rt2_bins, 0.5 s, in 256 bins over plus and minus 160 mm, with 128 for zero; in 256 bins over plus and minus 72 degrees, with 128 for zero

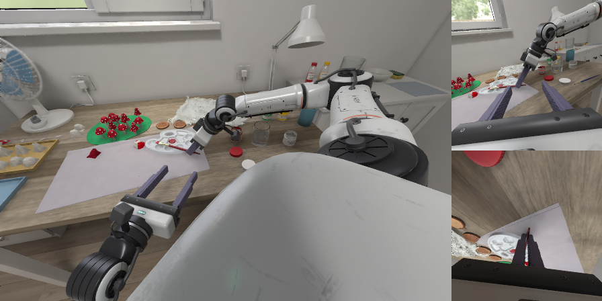R 495 -393 24, 56 13 -82, -23 97 0, 6. L 393 -246 99, 31 -94 -17, -95 -32 0, 82. Camera 116 -69 467, 40 -61 -68, -83 -55 0

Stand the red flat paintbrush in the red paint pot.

0 122 115 173 120 129 134 255 128 128 128 128 128 128 92
